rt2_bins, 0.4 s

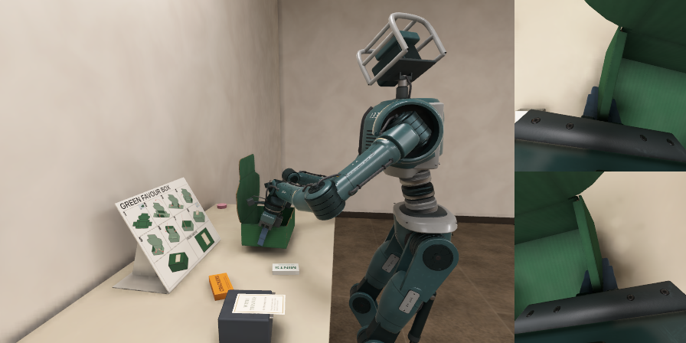R 509 -123 831, 36 0 -93, 1 -100 1, 9. L 508 123 829, 34 1 -94, 1 -100 0, 9. Base. Camera 236 1190 1266, 25 -95 -16, -97 -25 -4

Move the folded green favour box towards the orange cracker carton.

0 127 128 114 128 128 128 240 128 128 114 128 128 128 239 128 128 128
